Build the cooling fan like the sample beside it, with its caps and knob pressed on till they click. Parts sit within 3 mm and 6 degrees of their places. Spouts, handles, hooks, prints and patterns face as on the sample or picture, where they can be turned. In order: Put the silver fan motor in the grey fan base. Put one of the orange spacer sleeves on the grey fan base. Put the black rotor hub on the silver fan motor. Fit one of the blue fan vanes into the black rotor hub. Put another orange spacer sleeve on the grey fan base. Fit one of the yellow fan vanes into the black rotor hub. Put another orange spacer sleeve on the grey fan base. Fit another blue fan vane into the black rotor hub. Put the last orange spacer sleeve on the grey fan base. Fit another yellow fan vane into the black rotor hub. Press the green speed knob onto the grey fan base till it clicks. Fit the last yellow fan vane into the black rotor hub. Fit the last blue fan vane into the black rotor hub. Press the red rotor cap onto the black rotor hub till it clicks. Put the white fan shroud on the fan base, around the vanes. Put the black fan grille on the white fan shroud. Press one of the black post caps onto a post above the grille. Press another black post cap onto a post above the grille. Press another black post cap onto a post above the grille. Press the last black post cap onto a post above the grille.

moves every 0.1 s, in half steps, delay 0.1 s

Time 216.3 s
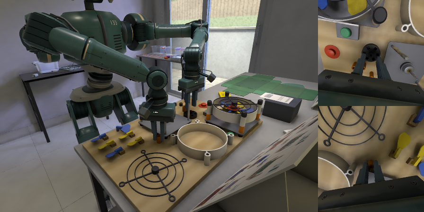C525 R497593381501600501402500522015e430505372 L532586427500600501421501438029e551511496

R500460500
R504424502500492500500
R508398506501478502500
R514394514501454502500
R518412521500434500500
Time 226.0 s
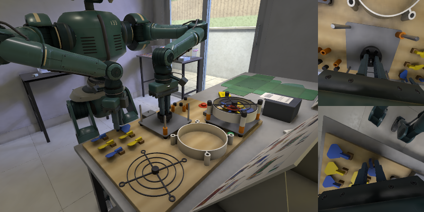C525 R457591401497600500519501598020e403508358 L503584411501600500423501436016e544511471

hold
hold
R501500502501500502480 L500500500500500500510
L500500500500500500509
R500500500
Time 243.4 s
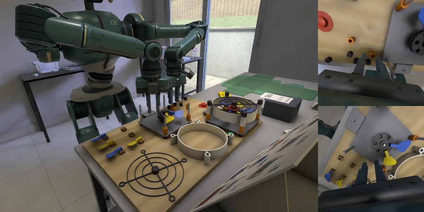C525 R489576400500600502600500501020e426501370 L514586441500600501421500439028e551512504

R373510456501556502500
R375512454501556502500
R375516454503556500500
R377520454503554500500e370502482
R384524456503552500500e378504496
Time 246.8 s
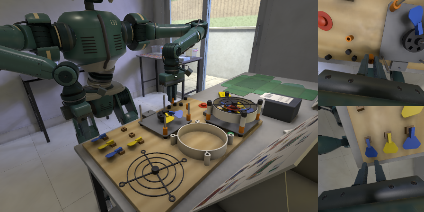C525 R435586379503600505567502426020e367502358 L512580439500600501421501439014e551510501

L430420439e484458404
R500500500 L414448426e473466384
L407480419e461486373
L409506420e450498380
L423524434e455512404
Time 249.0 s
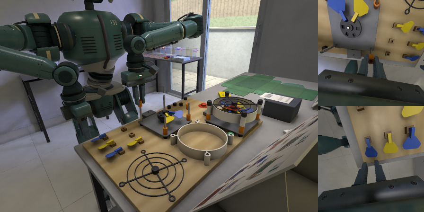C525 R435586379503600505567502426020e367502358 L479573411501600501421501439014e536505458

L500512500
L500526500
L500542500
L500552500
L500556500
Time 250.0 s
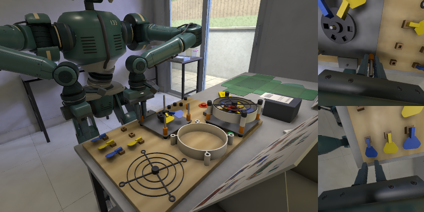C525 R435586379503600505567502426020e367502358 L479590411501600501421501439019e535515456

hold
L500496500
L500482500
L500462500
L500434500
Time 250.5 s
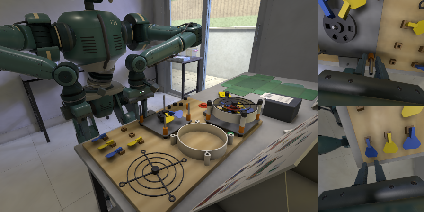C525 R435586379503600505567502426020e367502358 L479587411501600500421501439024e535514456

R501500502 L501416502501500502504e504448507
R509498508e514496498 L507418505501498502500e509450513
R520494514 L519432513500496500500
R531492521 L550458531500490500500
R533496527 L582486554500484500500
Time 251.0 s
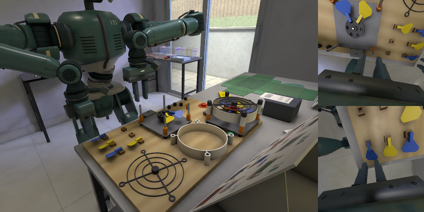C525 R438585381503600505567502426020e369501357 L482568413501600500422501437028e537503460

R536496527 L602504565500482500500
R533500527 L610516572500480500500
R524506519 L612526573500478500500
R515510511 L609532573502478499500e524514627
R507506505 L605540568502480499500e510516614
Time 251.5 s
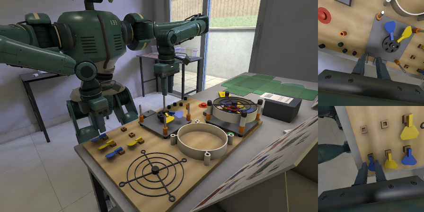C525 R446585388503600505567502426020e380501356 L510571431500600500435500424028e550505490

L600548565500482500500e501520607
L582554554500486500500
L559554539502488499500
L531544518
L511532507
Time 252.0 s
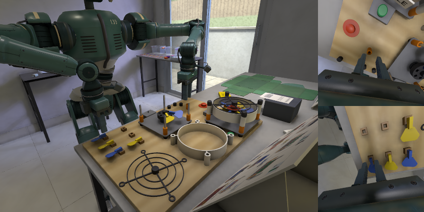C525 R446586388503600505567502426020e382502356 L531584445500600501446501416028e550510514

L503516500
hold
hold
hold
R500516500
R500530500
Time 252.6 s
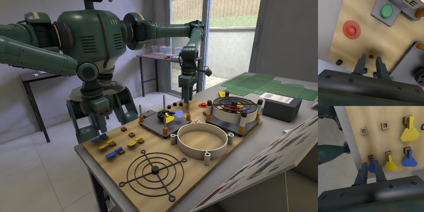C525 R446586388503600505567502426020e382502356 L532587445501600501446501416028e550512514

R500534500
R500526500
R500516500
hold
hold
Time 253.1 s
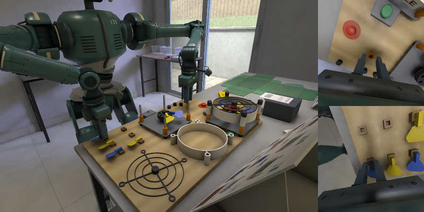C525 R446593388503600505567502426020e383505356 L531587445501600501446501416028e550511514

R500500500500500500480
hold
hold
hold
hold
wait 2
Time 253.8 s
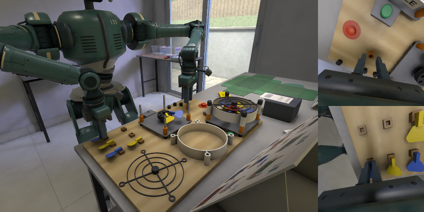C525 R446593388503600505567502426007e383506356 L531587445501600501446501416028e550511514

hold
R500484500
R504470502
R527458511
R555454522e552472506
R584458528498498501500e590470513
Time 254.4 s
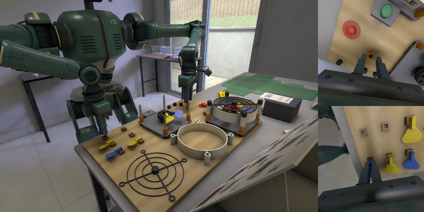C525 R448587389503600505567502426007e384503356 L531587445501600501446501416028e550511514

R604464535497498503500e609480520
R614468542497498503500 L500500500
R616476544498498501500
R614482542497496500500
R609488539
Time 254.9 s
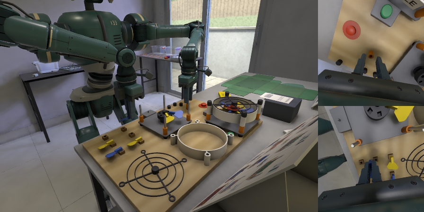C525 R475578398501600503568502427007e412499362 L531587445501600501446501416028e550512514

R591494533497498500500
R572502526
R548508517
R526512509500498500500
R510510502
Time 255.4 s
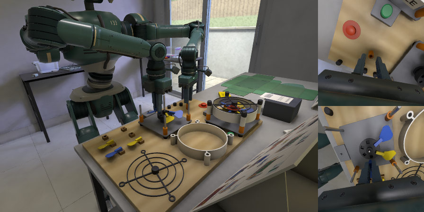C525 R497577407500600502569501428007e432502374 L531587445501600501446501416028e550512514

R502506499
hold
R500502500
hold
hold
hold
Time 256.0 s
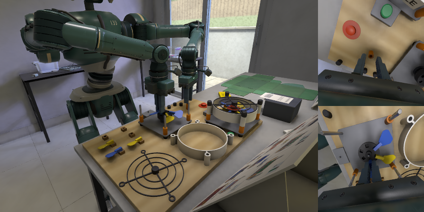C525 R498579407500600502570501429007e433503375 L531587445501600501446501416028e550512514

R499502498
R499506498
R500508500
R500510500
R500510500
R500510500
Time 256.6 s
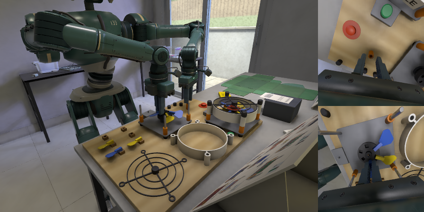C525 R498581407500600502570501429007e433504375 L531587445501600501446501416028e550512514

R500510500
R500510500
R500506500
hold
R500500500
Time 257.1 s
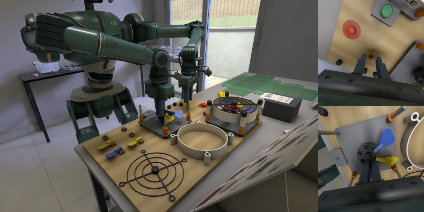C525 R498583407500600502570501429007e433506375 L531587445501600501446501416028e550512514

hold
L500502500
L500514500
L500528500e502502496
L500532500
L499528498
L499516498
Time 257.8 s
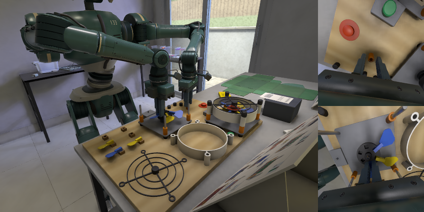C525 R498583407500600502570501429007e433505375 L531592445501600501446501416028e550513513

L500506500
hold
R500500500498500501510 L501500502498500501472
R500500500498500501506
R500500500500500500500
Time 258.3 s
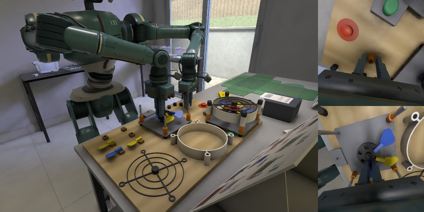C525 R498583407499600501570501429013e434505375 L531594445500600500446500416023e550514513

hold
hold
hold
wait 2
R500486500 L496482498
R496472498500500500507 L489462496
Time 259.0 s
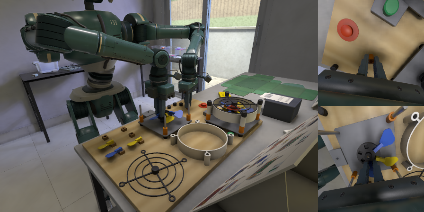C525 R498583407499600501570501429013e434505375 L531594445500600500446500416014e550514513

R480468486 L468436487
R456476469502502499500 L443418480
R430488452 L420414471e503466448
R411500439503504497500e408482447 L409424467e502464428
R401508432 L412444467
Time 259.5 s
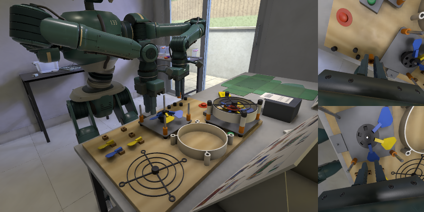C525 R487577399501600502569501428020e424501368 L518575440500600500446500416014e551508508

R401514432502502499500 L424462472
R404520437502502499500 L448486482
R411522439502504499500 L471502491
R426524450 L488508495
R442524463503502500500 L496506498
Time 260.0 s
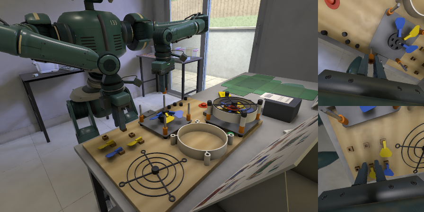C525 R462581382503600504567500426020e396501357 L503569434500600500446500416014e550504493

R465524477
R482520489 L501502502
R495512497
hold
hold
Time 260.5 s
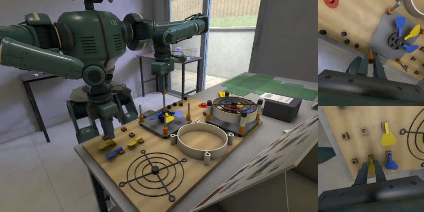C525 R456586378503600505567501425020e386504356 L503570434500600500446500416014e550505492

hold
L502502499
L502504499
L500506500
L500508500
L500510500
L500510500
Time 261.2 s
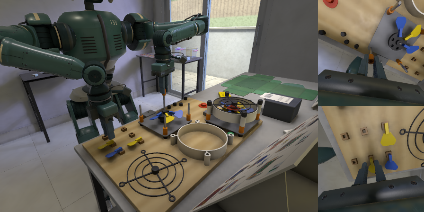C525 R456586378503600505567501425020e386503356 L503571434500600500446500416014e550505492

L500508500
hold
hold
hold
L500512500
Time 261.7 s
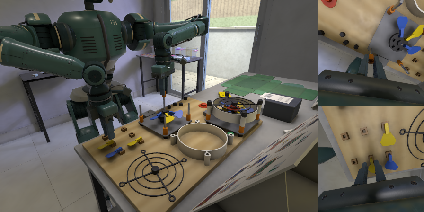C525 R456586378503600505567501425020e386503356 L503572434500600500446500416014e550506492

L500528500
L500542500
R500502500 L500550500
R500516500 L500554500e499518490
R502528499e510508499 L500552500e498518488
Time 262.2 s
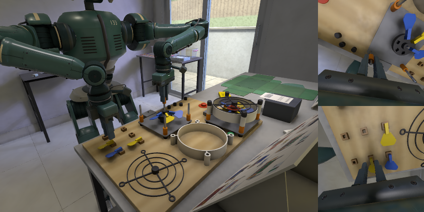C525 R456586378503600505567501425020e386504356 L503582434500600500446500416014e550510491

R502532499 L500540500
R500526500 L500526500500498500500
R498516501 L500512500
hold
R500500500
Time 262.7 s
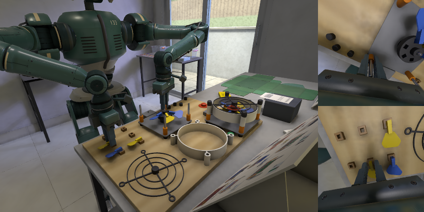C525 R456592378503600505567501425020e388506356 L503590434500600501447501415014e550514489

R500500500499500498480 L500500500500500500510
hold
R500500500500500500500
hold
hold
hold
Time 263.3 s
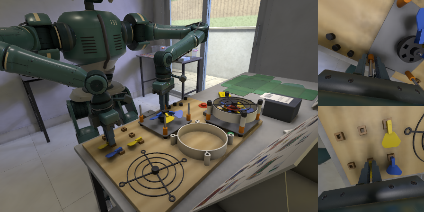C525 R456592378504600504567501425007e388506356 L503590434500600501447501415024e550514489

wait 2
R500484500 L501484502
R501466502500504500500 L501464502
R515440511500526500500 L500436500
R531424521498550501500 L500416500500500500506
R547430531498576501500e546456511 L505398496500498500500
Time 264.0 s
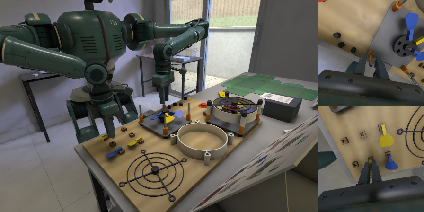C525 R458583379504600504556501417007e388503356 L503580434500600500447500415025e550510491

R556446539498592501500 L511390491502494499500
R559462542498600501500 L527388477500484497500e494444502
R560472543500602500500 L546394461499472498500e492448499
R560478543499604498500 L566414442499460498500
R557484543498604501500 L581438429500452497500
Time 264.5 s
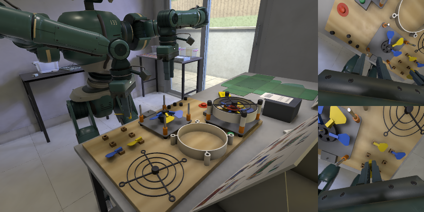C525 R473571390504600500475500403007e403494360 L511551428502600500461500408030e549497493

R559490542501602502500e574484534 L592466420499446496500
R560492543502602499500 L596488416499442496500
R559496545500602500500 L598514417500440494500
R559500545502602499500 L596534419500442494500
R557504543503604500500 L590552421500446494500
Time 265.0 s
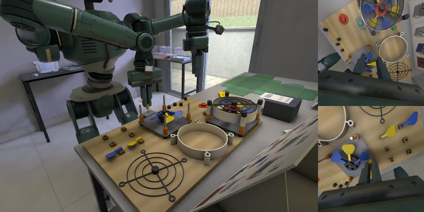C525 R488569402500600498407499464007e422491370 L535546407505600502511501401030e546494481

R557508543503602500500 L586568425500448494500
R557514543502600499500 L579586433500452494500
R555520540500594497500 L570598443500458494500
R545526535503580497500 L555608453499468496500
R536528527503564497500 L541612462499476496500
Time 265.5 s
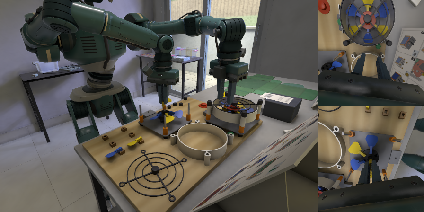C525 R503573413499600500414499550007e438493382 L556566389506600506552501415030e539504462

R523528517502542499500e524512525 L527602477500484497500
R512524508500522500500 L515584487500492497500
R504514502 L507562496
R500508500 L502540499
L502520499499500498500
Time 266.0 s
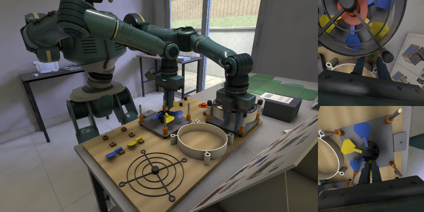C525 R507579416500600502430499572007e443496387 L561587385507600506561501421030e529518450

hold
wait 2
R500500500
R500502500
R498506501497500500500
R498508501
